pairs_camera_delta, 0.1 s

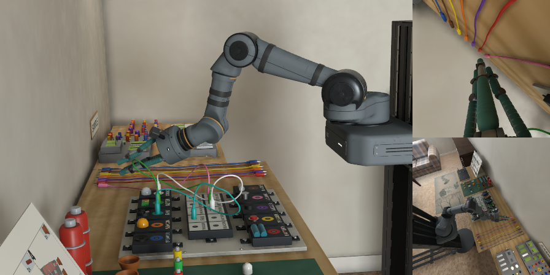R -241 88 1775, -87 39 29, 44 89 10, 23. Camera 515, -3 -98 -21

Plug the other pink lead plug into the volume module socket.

position x=-6 y=+2 z=+0 rotation rx=+0.1 ry=+0.0 rz=-0.1
